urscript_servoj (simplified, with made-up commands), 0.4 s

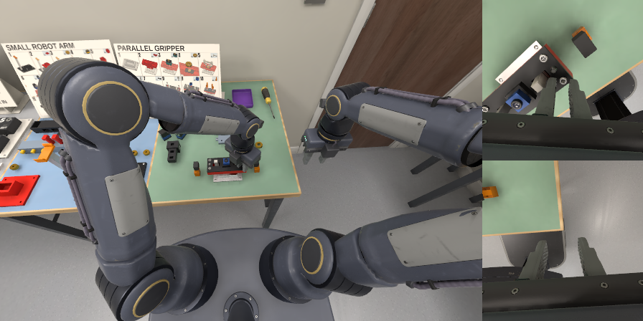R joints 13 1 16 119 -23 63 14, 337 -249 172, 0 0 -100, 0 -100 0, 40. L joints -38 42 -1 103 -20 49 8, 383 -35 80, 0 0 -100, -71 -71 0, 16. Torso joints 431. Base. Head -4 58. Camera 41 -6 670, 53 -4 -85, -7 -100 0
right: servoj([0.2266, 0.0231, 0.2852, 2.0812, -0.4006, 1.0928, 0.2500])
right: rq_move(162)
left: servoj([-0.6668, 0.7319, -0.0092, 1.7957, -0.3576, 0.8606, 0.1405])
left: rq_move(217)
set_torso([0.431])
set_base([0.000, 0.000, 0.0000])
set_head([-0.0713, 1.0137])

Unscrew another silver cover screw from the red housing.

left: servoj([-0.6099, 0.7307, 0.0607, 1.7942, -0.4126, 0.8785, -0.1071])
